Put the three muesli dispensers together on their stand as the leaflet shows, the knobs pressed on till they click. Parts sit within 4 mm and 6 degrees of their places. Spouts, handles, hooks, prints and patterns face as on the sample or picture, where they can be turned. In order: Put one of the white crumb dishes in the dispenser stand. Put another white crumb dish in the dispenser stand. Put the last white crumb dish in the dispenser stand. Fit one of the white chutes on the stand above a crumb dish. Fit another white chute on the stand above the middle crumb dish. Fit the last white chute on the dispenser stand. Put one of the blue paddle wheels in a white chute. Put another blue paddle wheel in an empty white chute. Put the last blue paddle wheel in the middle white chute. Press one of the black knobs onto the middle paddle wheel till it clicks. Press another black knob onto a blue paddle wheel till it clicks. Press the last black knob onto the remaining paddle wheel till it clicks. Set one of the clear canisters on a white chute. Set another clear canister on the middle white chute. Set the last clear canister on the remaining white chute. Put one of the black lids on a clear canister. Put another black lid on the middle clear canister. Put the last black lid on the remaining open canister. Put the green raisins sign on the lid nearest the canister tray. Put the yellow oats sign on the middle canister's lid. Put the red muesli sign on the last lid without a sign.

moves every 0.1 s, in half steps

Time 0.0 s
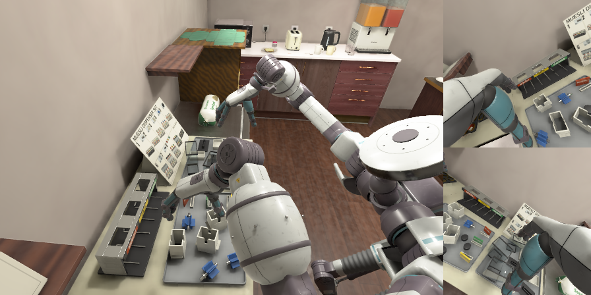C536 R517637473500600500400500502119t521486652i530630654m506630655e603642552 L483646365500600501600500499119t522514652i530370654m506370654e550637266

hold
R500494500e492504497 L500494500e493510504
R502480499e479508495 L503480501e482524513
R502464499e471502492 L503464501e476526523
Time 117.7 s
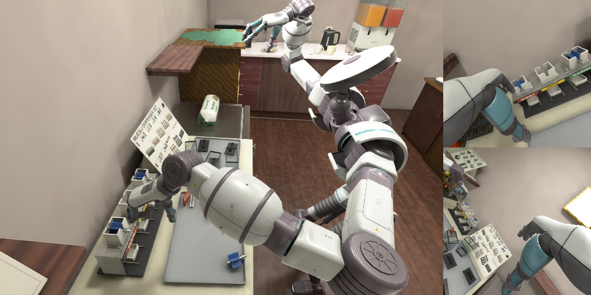C536 R543578554452588505419458459119t521486652i530630654m506630655e610623640 L448660370498600500600501505070t521503653i521380654m509446593e575627312

L618498494501486497500e585510460
L618504494501486497500e581512466
L617516493501486497500
L613530493501486497500
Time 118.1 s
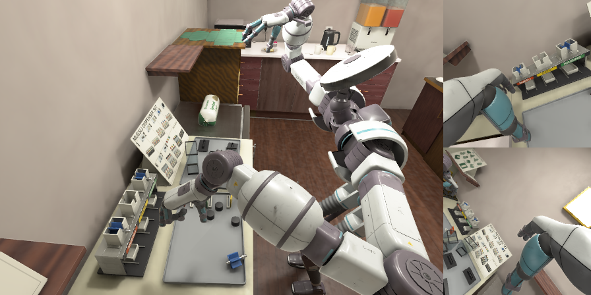C536 R542578554452588505419458459119t521486652i530630654m506630655e611623640 L475661369498600501599502516070t521503653i521380654m509446593e593630304

L606546494501486497500
L597564494501486497500
L587578494500486496500
L579588496500488496500
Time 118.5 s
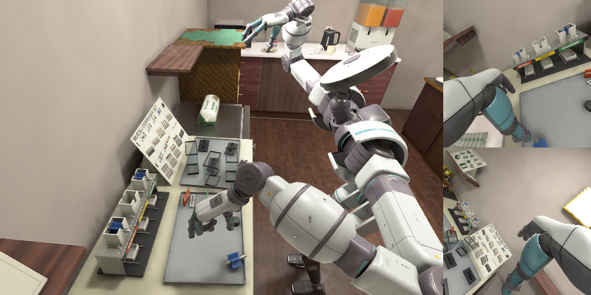C536 R542578554452588505419458459119t521486652i530630654m506630655e610623640 L495673367499600501597501526070t521503653i521380654m509446593e609637300

L572592497499488498500
L572594495499488498500
L569594495499488498500
L555582495501490497500
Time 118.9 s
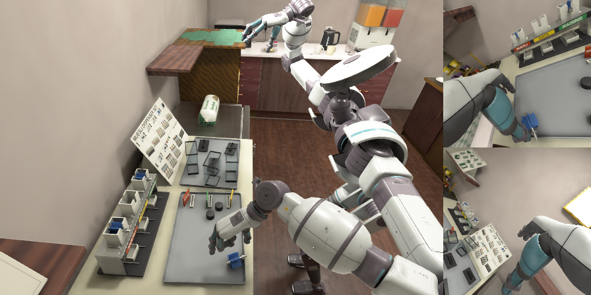C536 R542578554452588505419458459119t521486652i530630654m506630655e610623640 L510692367499600500594501534070t521503653i521380654m509446593e622640299

L535566498502494499500
Re501500502 L515544499500496500500e511510499
hold
hold
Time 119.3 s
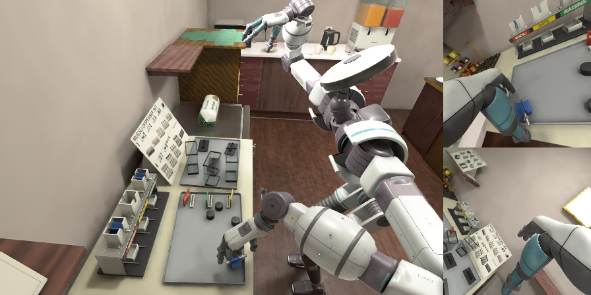C536 R542578554452588505419458459119t521486652i530630654m506630655e611623640 L515702366499600500593501538070t521503653i521380654m509446593e626642298

L500500500
hold
hold
hold
hold
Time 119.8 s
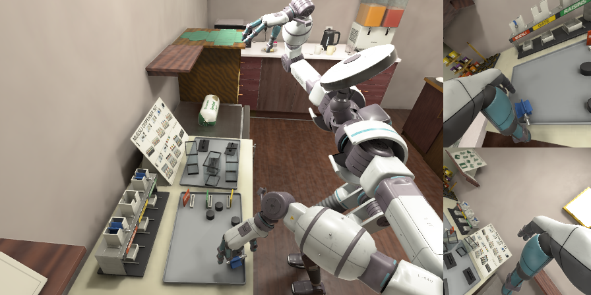C536 R542578554452588505419458459119t521486652i530630654m506630655e611623640 L515702366500600500593500537070t521503653i521380654m509446593e626642298

L501518502t500497500i500504500
L502534504t500494500i500507500
L504542503t500491500i500510500
L501538502t500489500i501510500
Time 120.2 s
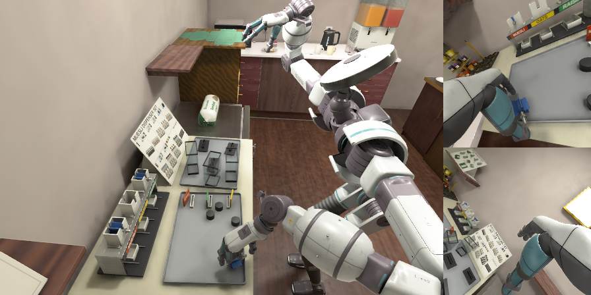C536 R542578554452588505419458459119t521486652i530630654m506630655e610623640 L515708367500600500593500537061t522498654i521387655m509446593e625642298

L500524500t500489500i501510500
Lt500497500i500505500
Lt500502500i500501500
L500500500t500497500i500506500m500500499
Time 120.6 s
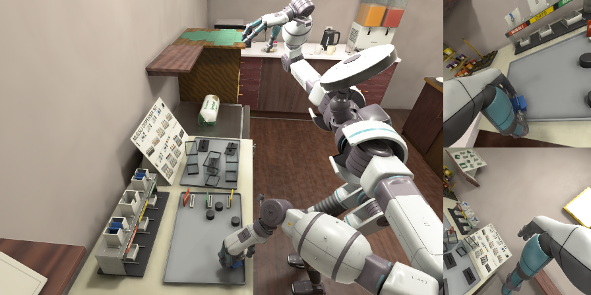C536 R542578554452588505419458459119t521486652i530630654m506630655e610623640 L515711367500600500593500537051t522491654i521394654m509446593e625642298

Lt500489500i501512500m500500496
Lt500483499i501517499
Lm500500496
Lt501482499i502517499m500500496
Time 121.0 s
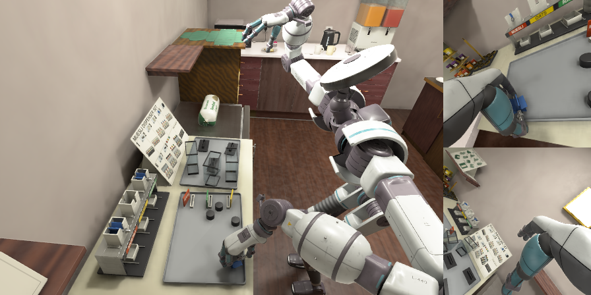C536 R542578554452588505419458459119t521486652i530630654m506630655e610623640 L515711367500600500593500537048t521490653i521397655m509446589e625642298

L500498500m500500496
L500480500m500500496
L495460503500502500500m500500496
L469446513500504500500
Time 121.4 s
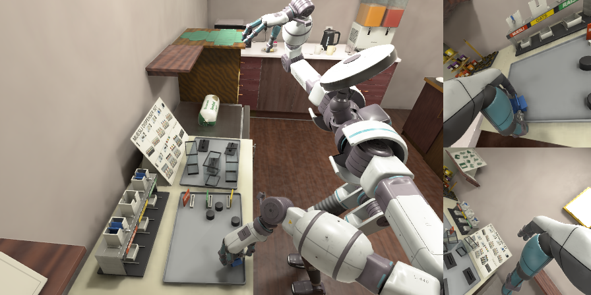C536 R542578554452588505419458459119t521486652i530630654m506630655e610623640 L515707367500600500593500537048t522490653i522397655m509445584e625641298

L440442523500508500500m500500496
L419446534500512500500
L412450538500512500500
L410450539500512500500m500499498
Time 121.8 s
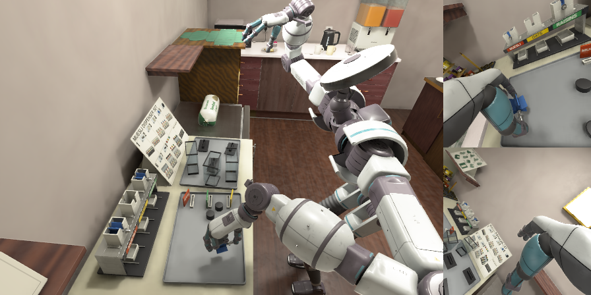C536 R542578554452588505419458459119t521486652i530630654m506630655e610623640 L500696373500600500595500530048t522490653i522397655m509445580e609639300

L412448540501512502500
Re500502500 L413448541501512502500e411472524
L413450541499512503500
L411448540499512503500
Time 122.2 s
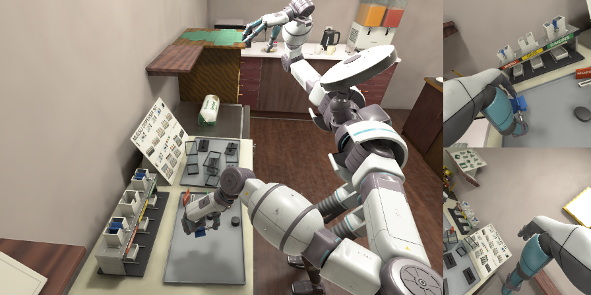C536 R542578554452588505419458459119t521486652i530630654m506630655e610623640 L482685381499600500598500522049t522490653i522397655m509444578e591633305

L412450540500512500500
L412450540500512500500
L412448540499512503500e426472539
L411450540499512503500e430470539
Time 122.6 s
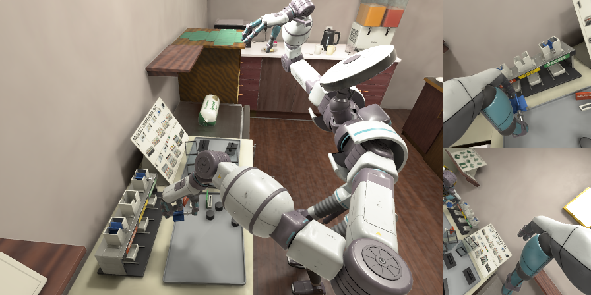C536 R542578554452588505419458459119t521486652i530630654m506630655e610623640 L463675389500600500599500513049t522490653i522397655m509444578e574628313

L410452539501514502500e430474544
L406458536501514502500e430478548
L403464533501512502500e430476553
L400468528499512503500
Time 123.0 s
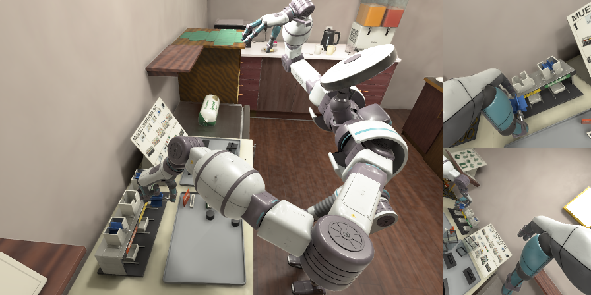C536 R542578554452588505419458459119t521486652i530630654m506630655e611623640 L444666397500600501600500504049t522490653i522397655m509444578e558623323

L398470524499512503500
L399480522499512503500
L403486520501510502500e442494558
Re497502499 L430506513501508502500e460498540
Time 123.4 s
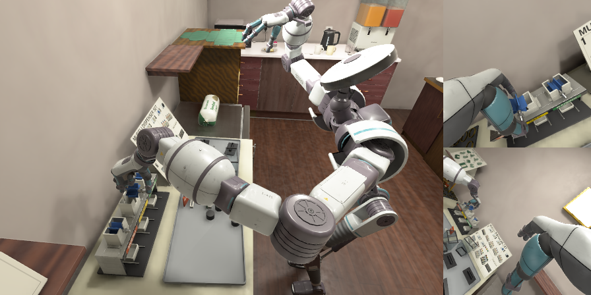C536 R542578554452588505419458459119t521486652i530630654m506630655e611623640 L423661402500600501600500495049t522490653i522397655m509444578e544621336

L464524505
L490526498
hold
L502500499
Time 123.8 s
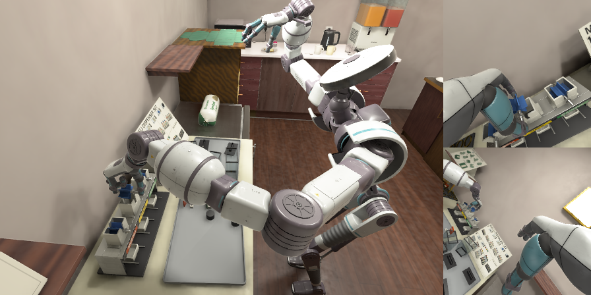C536 R542578554452588505419458459119t521486652i530630654m506630655e610623640 L418664402500600501600500493049t522490653i522397655m509444578e541622339

L502502499499500503500t502483499i501517499
hold
hold
hold
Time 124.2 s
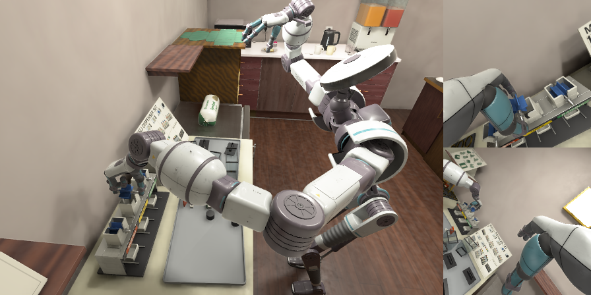C536 R542578554452588505419458459119t521486652i530630654m506630655e610623640 L418664402498600500600502493049t522489653i521397655m509444578e542622338

hold
L501512502
L500524504501500497500
L500534504
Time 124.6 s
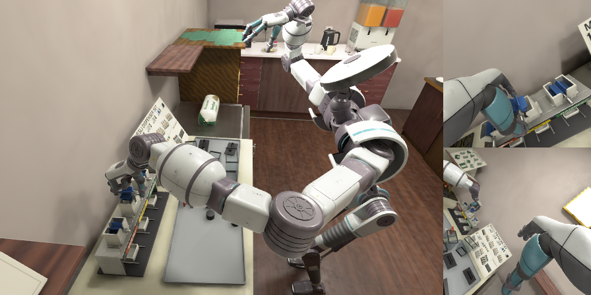C536 R542578554452588505419458459119t521486652i530630654m506630655e610623640 L419667403500600501600501493049t523489653i521397655m509444578e542623338

L499536503
L500536500
L499534498
L502532499e501508497
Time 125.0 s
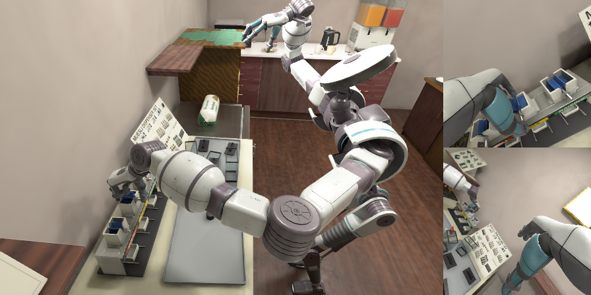C536 R542578554452588505419458459119t521486652i530630654m506630655e610623640 L418675403500600501600500493049t523489653i521397655m509444578e541626338

L502528499e503506496
L500514500
hold
hold
L501500502
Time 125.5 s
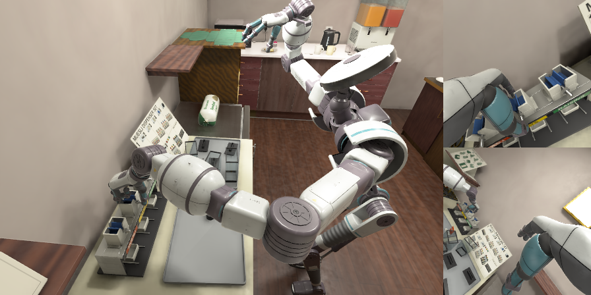C536 R542578554452588505419458459119t521486652i530630654m506630655e610623640 L418677403500600501600500493049t523489653i521397655m509444578e541627338

Lt500487499i501513499
Lt500496500i500505500
Lt500501500i500499500
hold
Li500499500
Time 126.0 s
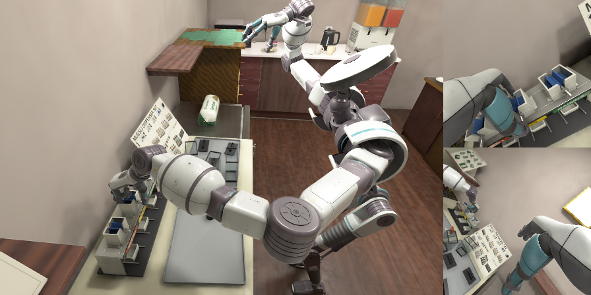C536 R542578554452588505419458459119t521486652i530630654m506630655e610623640 L419677403500600501600500493051t522491653i521395655m509444578e541627338

Lt500501500i500499500
Lt500503500i500497500
Lt500507500i501492500m500501504
Lt499509500i500490500m500501507
Lt499505500i500493500m500500507
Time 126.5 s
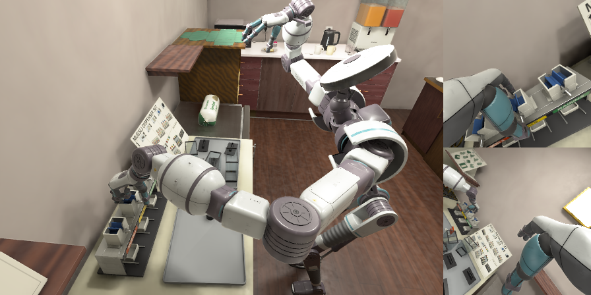C536 R542578554452588505419458459119t521486652i530630654m506630655e610623640 L419677403500600501600500493063t522499653i521386655m509446583e541627338

Lm500500508
Lm500500507
L500496500m500500506
L500480500
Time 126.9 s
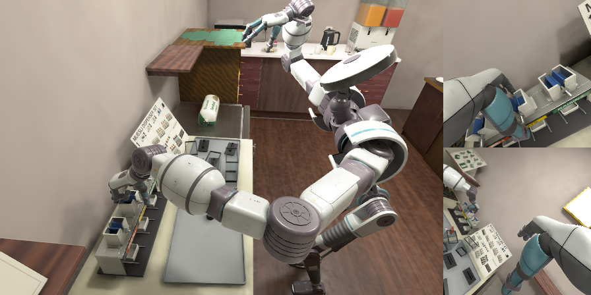C536 R542578554452588505419458459119t521486652i530630654m506630655e610623640 L419677403500600501600500493064t521499653i521385655m509445591e541627338

L500458500m500500502
L504434503e501470502
L513422507
L539424523
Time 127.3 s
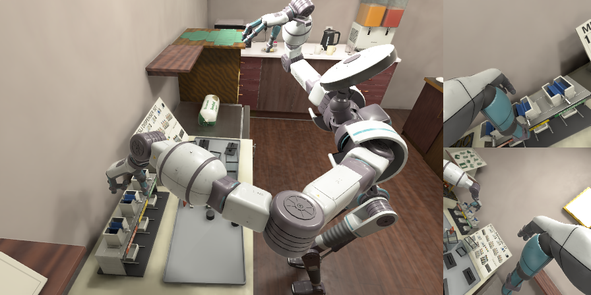C536 R542578554452588505419458459119t521486652i530630654m506630655e610623640 L420663404499600501600501493064t521499653i521385655m509446593e542622338

L566438538
L580444547e524474481
L581446546e523470484
L581446549e521470487
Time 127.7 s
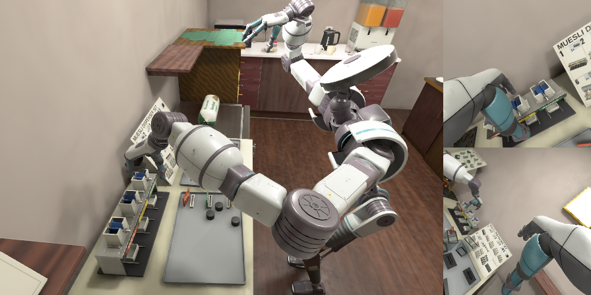C536 R542578554452588505419458459119t521486652i530630654m506630655e610623640 L436652414499600501600501493064t521499653i521385655m509446593e547617334

L579444550e516472492
L577448551e512474496
L572450549e507476501
L557460538e504474504
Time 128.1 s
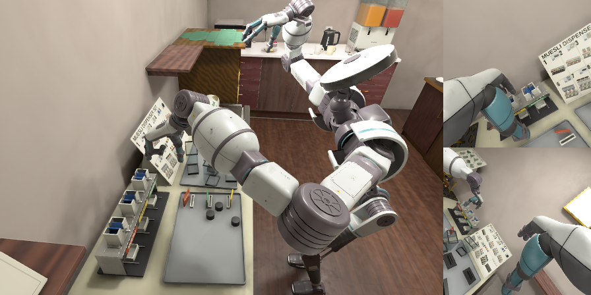C536 R542578554452588505419458459119t521486652i530630654m506630655e610623640 L451641424499600501600501493064t521499653i521385655m509446593e549611333

L539472528e502484504
L520484512501500497500e498490505
L506496504
hold
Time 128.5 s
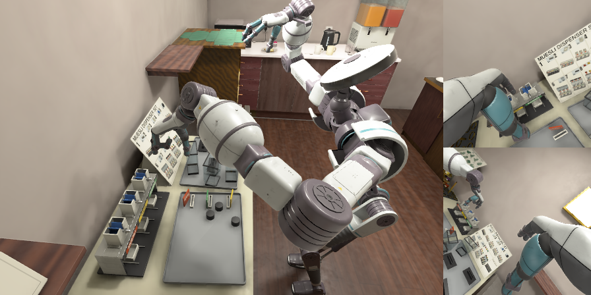C536 R542578554452588505419458459119t521486652i530630654m506630655e610623640 L455638427500600501600500493064t521499653i521385655m509446593e550609334

hold
R500502500 L500502500
R498510501e480516496 L498512501e484542504
R496526500e458538492 L498530501e470592504
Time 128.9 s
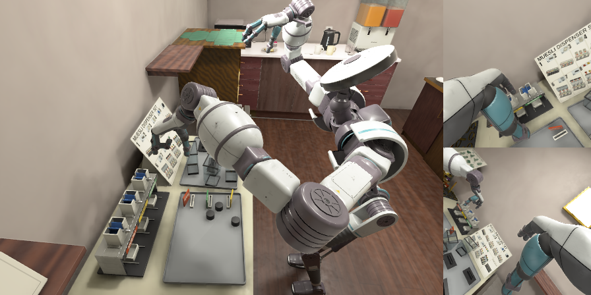C536 R543579554452588505419458459119t521486652i530630654m506630655e609624640 L455639427500600501600500493064t521499653i521385655m509446593e549612334

R493544499e451556491 L496552500499500498500e465624506
R491554500e453564492 L495558498e465628511
R498552501e463558494 L498552501e470614511
R503542501e470548495 L503540501e475594513
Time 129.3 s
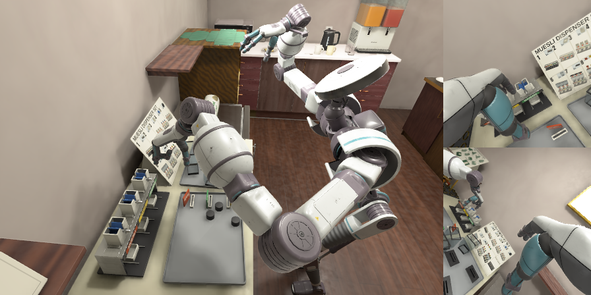C536 R541590554452588504419458459119t521486652i530630654m506630655e601637638 L454651427500600501600500493064t521499653i521385655m509446593e542637335

R505540502e472544494 L504538503e479586511
R503544501e470548495 L503542501e478592513
R500546500e472548494 L499544498e477596516
R499544498e472546494 L497544499e475598522
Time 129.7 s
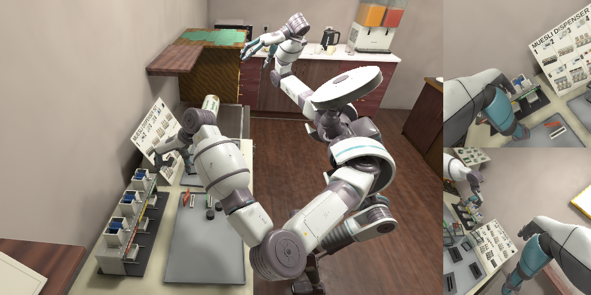C536 R542599554452588504419458459119t521486652i530630654m506630655e596647637 L455659426500600501600500493064t521499653i521385655m509446593e538656338

R502536499e471538492 L500534500500500500500e474592524
R504522500e469528491 L503520501e473580527
Re479512493 Le480554523
L501498502
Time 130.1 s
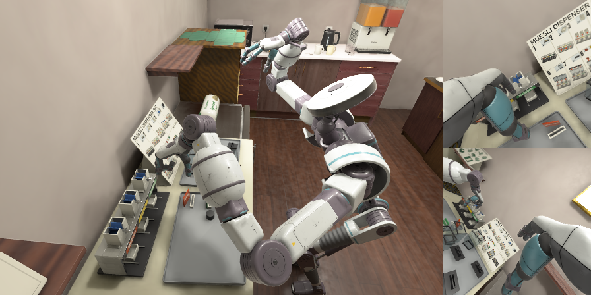C536 R542603554452588504419458459119t521486652i530630654m506630655e590653636 L455663427500600501600500493064t521499653i521385655m509446593e533672343

L500496500
hold
hold
hold
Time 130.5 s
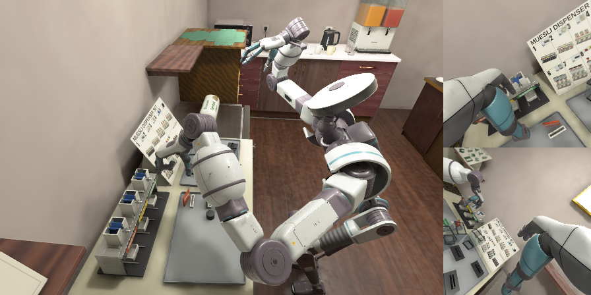C536 R542603554452588505419458459119t521486652i530630654m506630655e591653636 L455663427500600501600500493064t521499653i521385655m509446593e533672343

B500503502
B500508505
B500514508
B499519511
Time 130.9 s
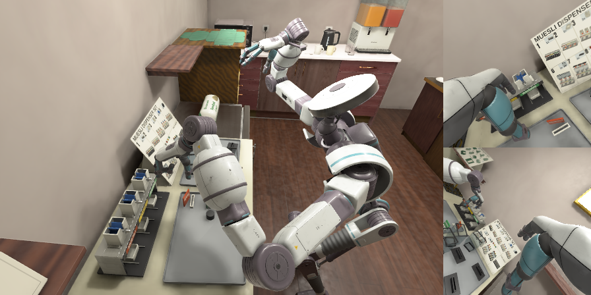C536 R541603549452588504420458458119t521486652i530630654m506630655e589653632 L456663420500600501600500495064t521499653i521385655m509446593e534672339

B499523514
B499527516
B499530518
B499533519
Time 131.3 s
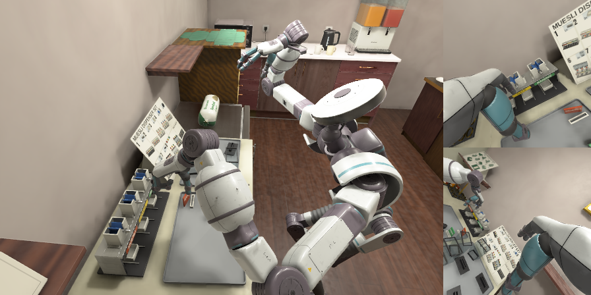C536 R537603532452588501422458454119t521486652i530630654m506630655e581653619 L458663399500600501600500500064t521499653i521385655m509446593e539672323

B499536521
B498538522
B498539524
B498539524
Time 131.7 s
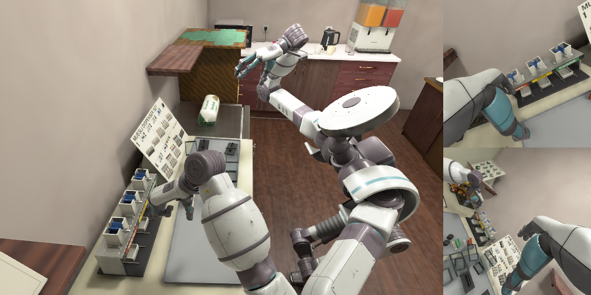C536 R533603508452588498425458449119t521486652i530630654m506630655e571653598 L463663370500600501600500506064t521499653i521385655m509446593e549672301

B498539523
B498538522
B499537522
B499534521
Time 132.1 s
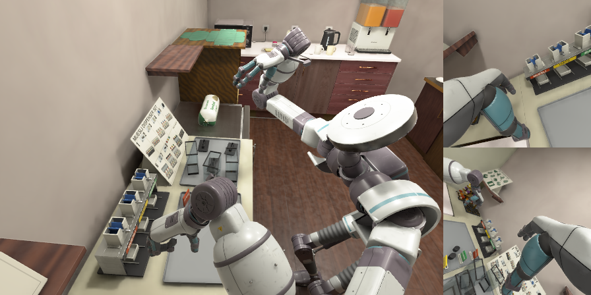C536 R530603485452588495428458445119t521486652i530630654m506630655e563653577 L469663343500600501599500513064t521499653i521385655m509446593e560672279

B499531519
B499528517
B499525514
B499520512
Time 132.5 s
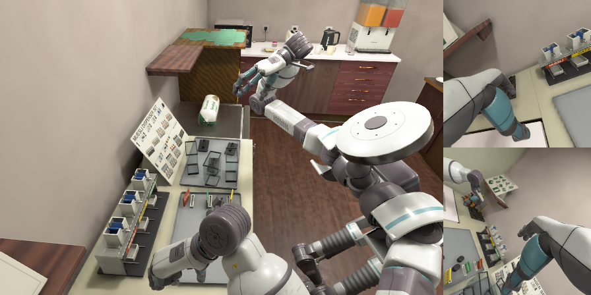C536 R529603468453588493431458441119t521486652i530630654m506630655e557653560 L475663323500600501598500517064t521499653i521385655m509446593e569672262

B499515509
B500510506
B500506503
hold
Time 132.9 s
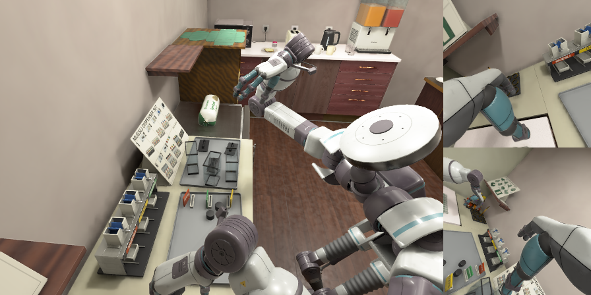C536 R529603462453588493432458440119t521486652i530630654m506630655e555653553 L477663316500600501598500519064t521499653i521385655m509446593e573672256

hold
hold
hold
hold
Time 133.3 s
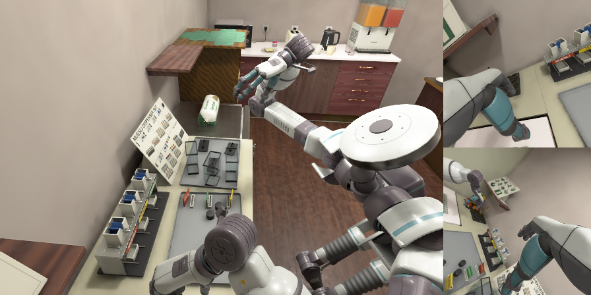C536 R529603462453588492432458440119t521486652i530630654m506630655e555653554 L477663317500600501598500519064t521499653i521385655m509446593e573672256

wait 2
Ri501500500m501500500
Ri503500500m502500500
Rm503500500
Ri503501500
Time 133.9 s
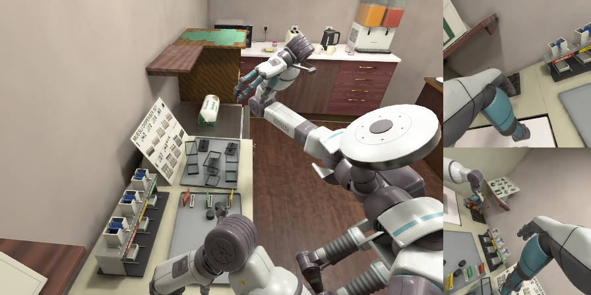C536 R529603462453588492432458440119t521486652i532629654m508630655e555653553 L477663317500600501598500519064t521499653i521385655m509446593e573672256

hold
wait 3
Lt500501500i501499500m500500501
Lt500504500i504495500m499498516
Lt500509500i507490500m498486541
